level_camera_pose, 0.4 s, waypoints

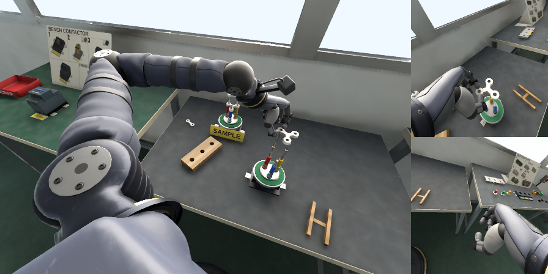R 495 365 -183, -17 97 19, 76 0 65, 11, tips 17 28 106, 18 66 108, 6 43 74, -10 40 66, -21 39 59. L 216 360 353, 30 90 -32, -75 2 -66, 6, tips 18 -31 107, 18 -60 108, 6 -45 62, -10 -43 56, -22 -41 51. Base. Head 50 47. Camera 607, 0 73 68, 100 0 0
R624591204483597519576500565011t500500500i500500500m500500500r500500500l500500500 L554590338530590468425502434006t500500500i500500500m500500500r500500500l500500500 B500500500 E500500

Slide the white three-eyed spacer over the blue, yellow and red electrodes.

R624591204483597519576500565012r500500499 L554591338532589467426502433000t500497498i502508496r500501500 E498500
